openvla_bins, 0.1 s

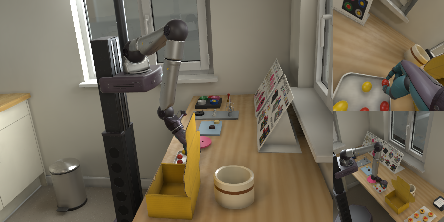R 117 207 1467, 10 94 33, 81 11 -57, 7, tips 15 30 124, 16 61 126, 6 44 68, -10 41 61, -21 40 55. Base. Camera 719, -10 -94 -32

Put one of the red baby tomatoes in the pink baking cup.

128 119 130 128 126 128 1 128 128 128 128 128 128 128 128 128 128 128 128 128 128 128 128 128 128
